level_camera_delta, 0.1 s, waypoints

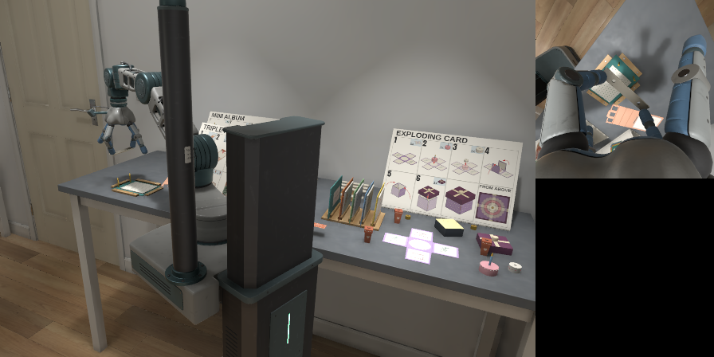R -549 395 1429, -2 100 3, 42 -2 91, 85, tips 0 -52 157, 114 0 147, 0 52 157, -107 0 151. Base. Camera 557, 1 33 94, 100 -3 0

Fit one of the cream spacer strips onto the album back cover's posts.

R497578503496500497486t500504499i500500500m500493499r500500500 B500500500
